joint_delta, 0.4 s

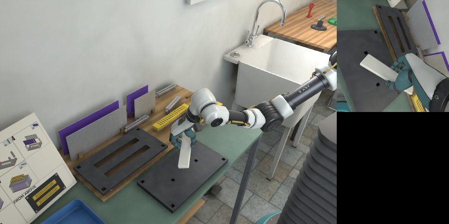R joints 41 21 76 1 -101 33, 540 -433 959, -24 14 -96, 67 -69 -27, 35, tips 15 21 124, 21 71 125, 4 71 125, -13 71 121, -28 67 109. Torso joints 380. Base. Camera 1127 173 1742, -51 -62 -60, -79 61 4

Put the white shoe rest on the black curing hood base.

R487444495377529646485t502514497i500491499m500496499r500499500l500500500 B500500500
